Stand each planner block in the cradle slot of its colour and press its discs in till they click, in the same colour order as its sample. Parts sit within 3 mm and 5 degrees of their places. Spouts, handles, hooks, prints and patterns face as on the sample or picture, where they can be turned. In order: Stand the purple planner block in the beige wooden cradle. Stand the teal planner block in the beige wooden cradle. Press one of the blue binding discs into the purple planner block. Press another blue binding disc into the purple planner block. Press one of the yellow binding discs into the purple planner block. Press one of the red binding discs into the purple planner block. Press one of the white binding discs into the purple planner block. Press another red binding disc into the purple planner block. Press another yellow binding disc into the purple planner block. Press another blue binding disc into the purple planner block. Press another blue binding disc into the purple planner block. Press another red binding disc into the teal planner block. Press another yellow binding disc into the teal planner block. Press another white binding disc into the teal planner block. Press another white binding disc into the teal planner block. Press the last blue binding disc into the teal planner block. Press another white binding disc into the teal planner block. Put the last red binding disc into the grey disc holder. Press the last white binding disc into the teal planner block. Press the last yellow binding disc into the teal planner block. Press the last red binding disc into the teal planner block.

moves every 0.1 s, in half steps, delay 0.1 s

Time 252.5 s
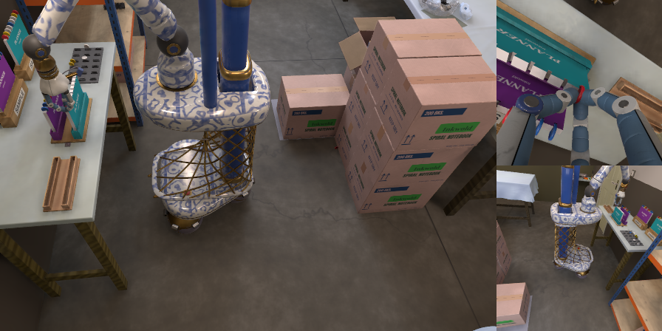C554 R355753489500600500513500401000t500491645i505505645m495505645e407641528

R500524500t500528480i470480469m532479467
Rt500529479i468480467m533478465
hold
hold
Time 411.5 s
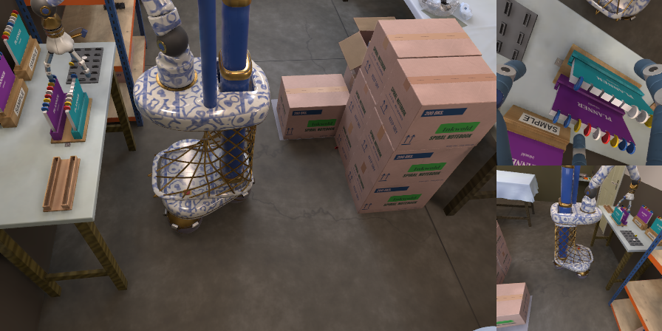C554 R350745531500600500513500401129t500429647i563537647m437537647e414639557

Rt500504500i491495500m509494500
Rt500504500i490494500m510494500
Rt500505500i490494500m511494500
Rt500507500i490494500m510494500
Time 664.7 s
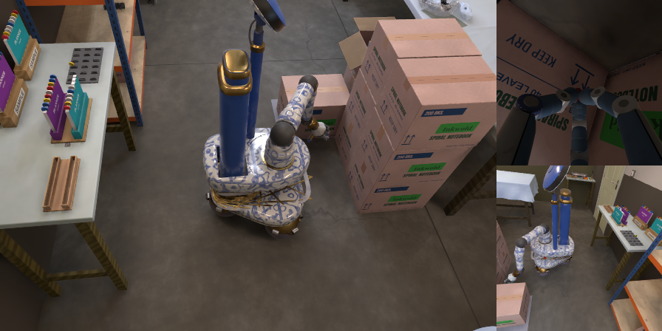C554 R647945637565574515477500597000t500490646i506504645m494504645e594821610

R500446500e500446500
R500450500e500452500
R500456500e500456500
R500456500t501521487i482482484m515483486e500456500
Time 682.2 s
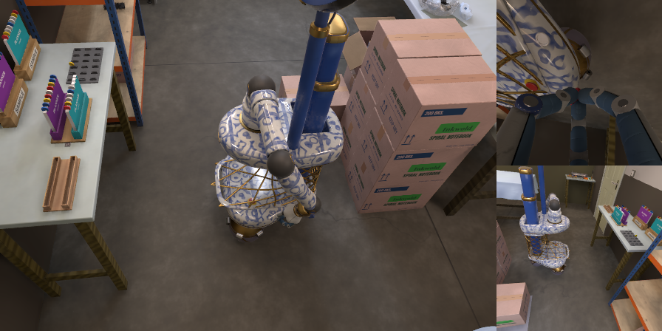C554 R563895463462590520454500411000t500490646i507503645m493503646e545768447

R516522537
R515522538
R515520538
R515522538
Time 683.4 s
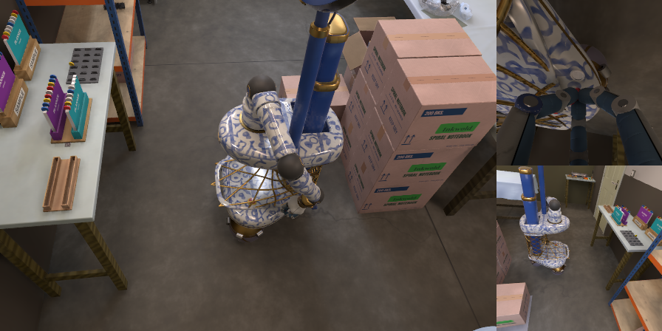C554 R570905479462590520454500411000t500490645i507503645m493503646e555778452

R499506509
R500512516
R500516521
R500516521
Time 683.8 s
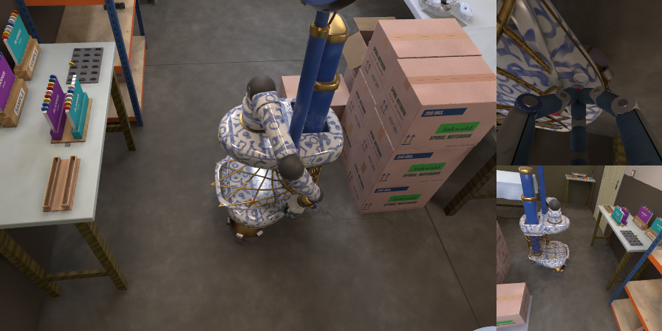C554 R570907481462590520454500411000t500490645i507503645m493503646e556779452

R501516519
R500516516
R501516510
R500514504
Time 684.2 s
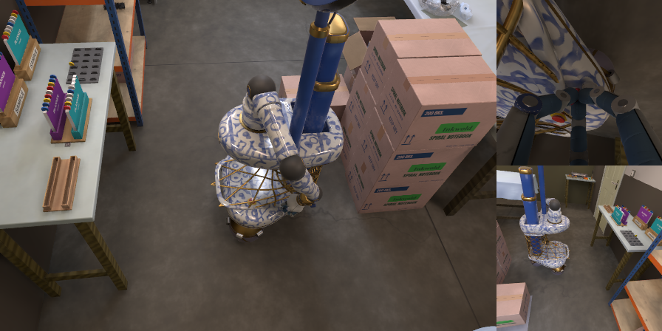C554 R570910485462590520454500411000t500490645i507503645m493503646e558782454

R499514502
R500512500
R499508495
R494502490
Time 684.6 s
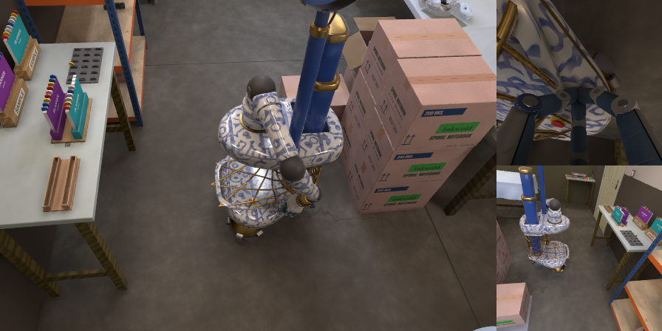C554 R570913485462590520454500411000t500490645i507503645m493503646e559785455

R494500487
R494498487
R494498487
R493500489
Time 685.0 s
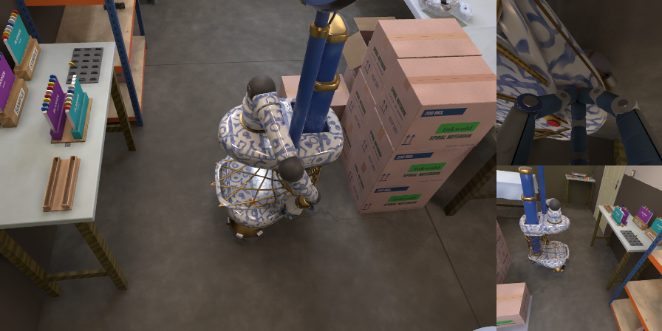C554 R569913483462590520454500411000t500490645i507503645m493503646e557785454

R493500489
R493500489
R494500487
R495500488e484502496
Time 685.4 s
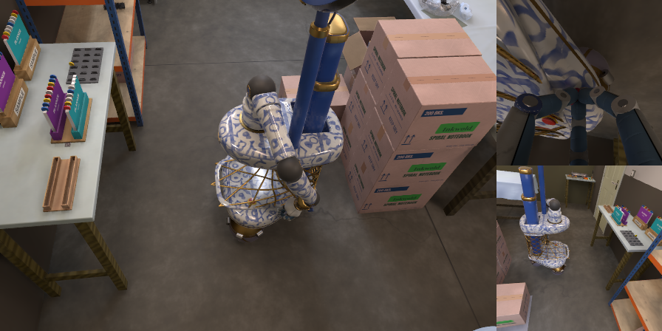C554 R567913480462590520454500411000t500490645i507503645m493503646e556784454

Re486502497
hold
hold
R498500496
R496498491
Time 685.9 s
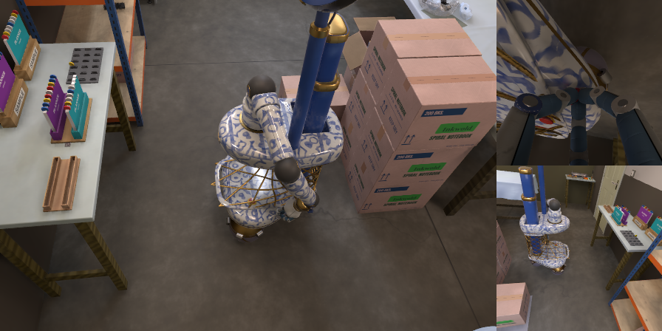C554 R567913479462590520454500411000t500490645i507503645m493503646e554785453

R494498487
R493500489
R494500490
R494500490
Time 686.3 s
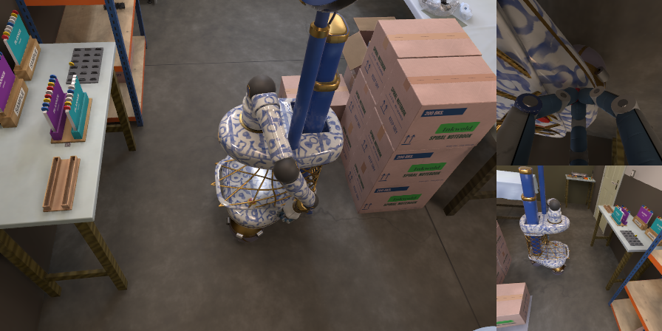C554 R565913477462590520454500411000t500490645i507503645m493503646e552785453

R495500488
R494500490
R494498490
R494498490
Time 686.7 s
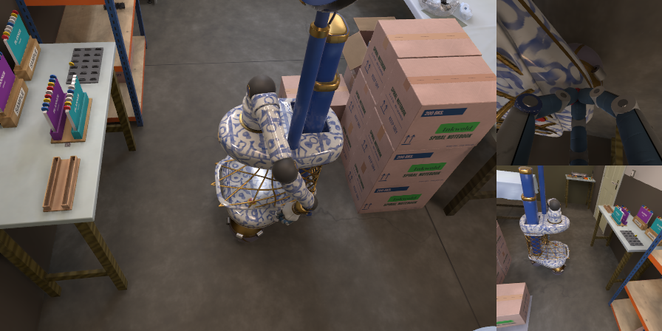C554 R564913475462590520454500411000t500490645i507503645m493503646e551785452

R494500490
R496500491
R497500494
hold
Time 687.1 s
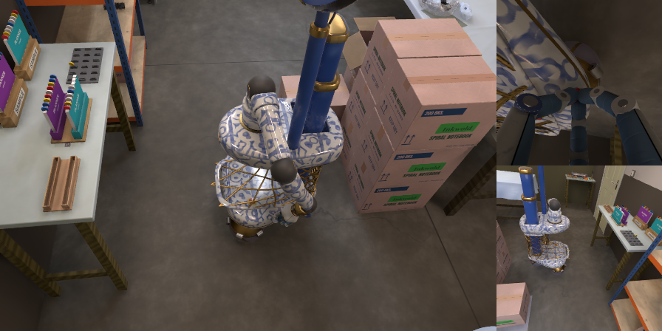C554 R563913473462590520454500411000t500490645i507503645m493503646e550784452

hold
hold
R498500499
R498500496
R497500494
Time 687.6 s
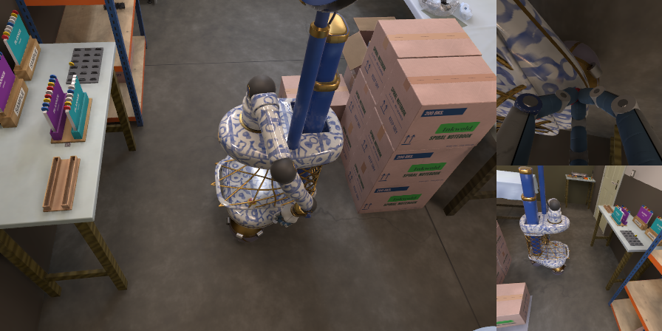C554 R563913472462590520454500411000t500490645i507503645m493503646e550784452

R497498494
R497498494
R497500494
R496500495
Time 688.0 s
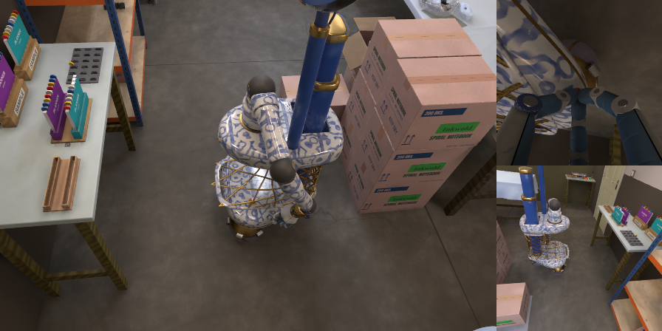C554 R562913471462590520454500411000t500490645i507503645m493503646e549784452

R496500495
R499500495
R499500495
R496498495
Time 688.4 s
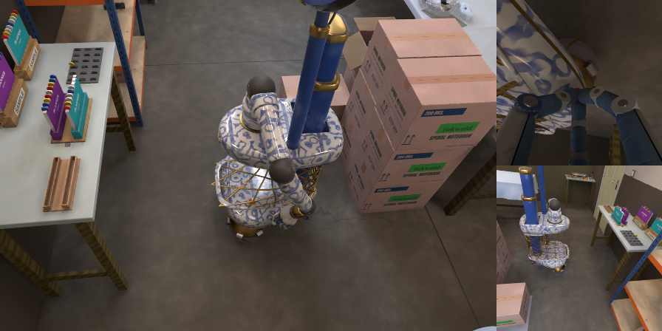C554 R562913470462590520454500411000t500490645i507503645m493503646e549784451

R497498494
R497500494
R499500495
R498500496
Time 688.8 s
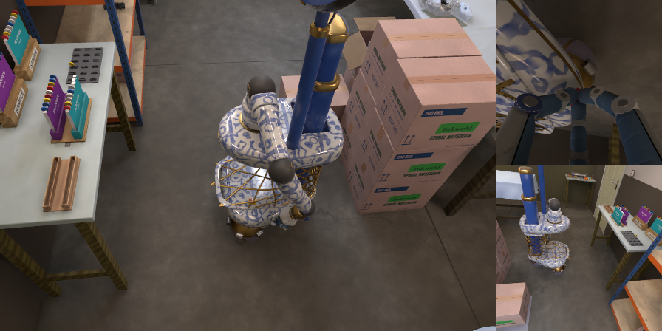C554 R561913468462590520454500411000t500490645i507503645m493503646e548784451

hold
hold
hold
hold
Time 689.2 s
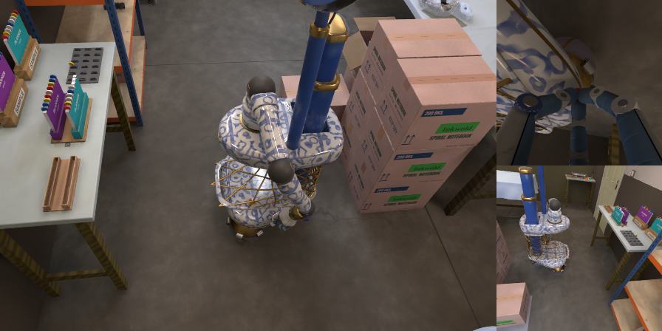C554 R561913468462590520454500411000t500490645i507503645m493503646e548784451

hold
hold
hold
hold
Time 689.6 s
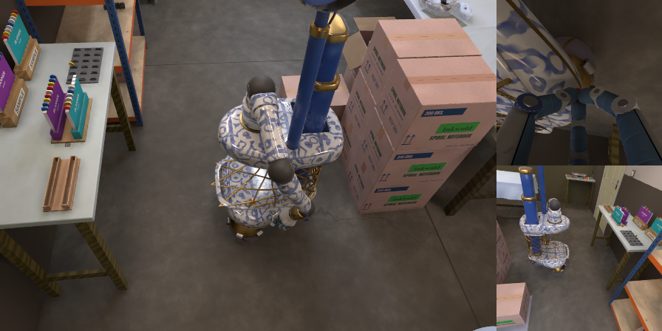C554 R561913468462590520454500411000t500490645i507503645m493503646e548784451

hold
hold
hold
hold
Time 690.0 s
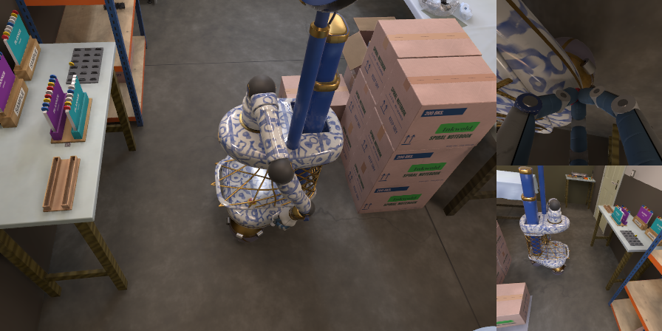C554 R561913468462590520454500411000t500490645i507503645m493503646e548784451

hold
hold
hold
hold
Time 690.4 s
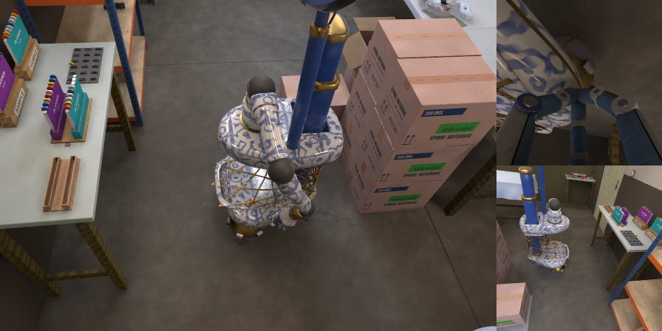C554 R561913468462590520454500411000t500490645i507503645m493503646e548784451

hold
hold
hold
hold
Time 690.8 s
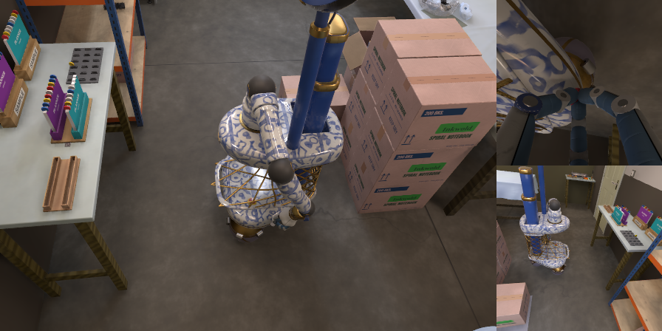C554 R561913468462590520454500411000t500490645i507503645m493503646e548784451

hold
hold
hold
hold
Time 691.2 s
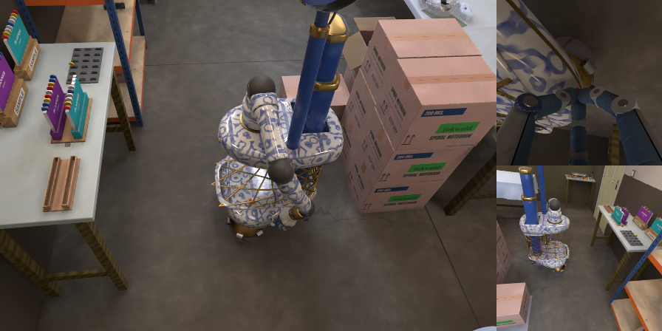C554 R561913468462590520454500411000t500490645i507503645m493503646e548784451

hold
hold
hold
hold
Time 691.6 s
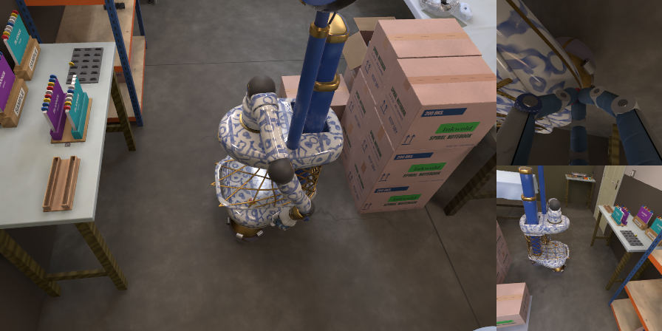C554 R561913468462590520454500411000t500490645i507503645m493503646e548784451

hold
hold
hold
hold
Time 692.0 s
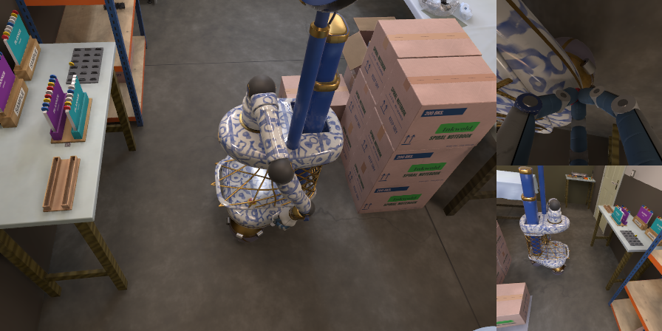C554 R561913468462590520454500411000t500490645i507503645m493503646e548784451

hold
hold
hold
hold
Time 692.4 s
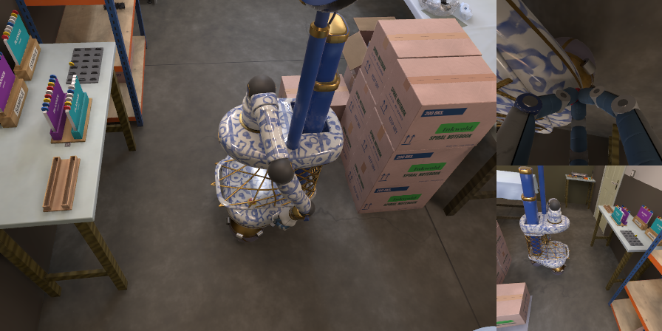C554 R561913468462590520454500411000t500490645i507503645m493503646e548784451

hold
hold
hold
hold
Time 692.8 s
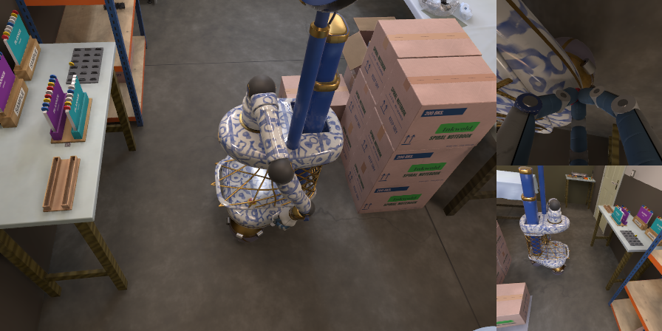C554 R561913468462590520454500411000t500490645i507503645m493503646e548784451

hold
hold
R498500499
R498500496
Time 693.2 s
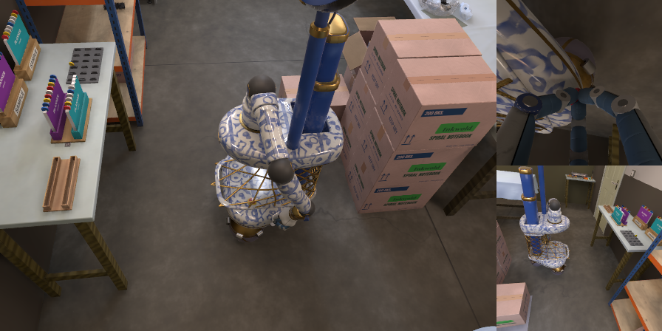C554 R561913468462590520454500411000t500490645i507503645m493503646e548784451

R497500494
R497498494
hold
R498500496
